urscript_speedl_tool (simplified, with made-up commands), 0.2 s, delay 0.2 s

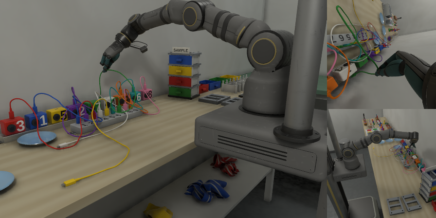R -225 147 1114, -44 86 25, -50 0 -87, 0, tips 13 36 106, 14 45 106, 5 38 53. Base. Camera 326, 0 26 96, 100 0 0

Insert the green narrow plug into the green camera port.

speedl(in_tool([-0.015, -0.001, -0.038, 0.00, 0.00, 0.00]), a=5)
rq_move(254)
set_thumb([0.000, 0.000, 0.000])
set_index([0.000, 0.000, 0.000])
set_middle([0.000, 0.000, 0.000])
set_base([0.000, 0.000, 0.00])
